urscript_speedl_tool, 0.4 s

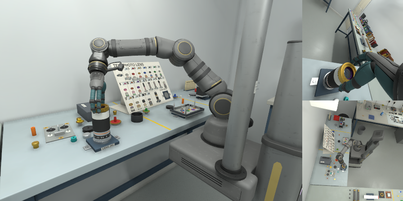R -173 171 529, -1 100 0, 4 0 -100, 69, tips 13 -1 105, 20 80 106, 5 80 105. Base. Camera 314, 0 27 96, 100 -2 0

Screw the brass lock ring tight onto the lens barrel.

speedl(in_tool([0.000, -0.002, 0.001, 0.00, -0.01, -0.29]), a=5)
rq_move(37)
set_thumb([0.000, 0.000, 0.000])
set_index([0.000, 0.000, 0.000])
set_middle([0.000, 0.000, 0.000])
set_base([0.000, 0.000, 0.000])
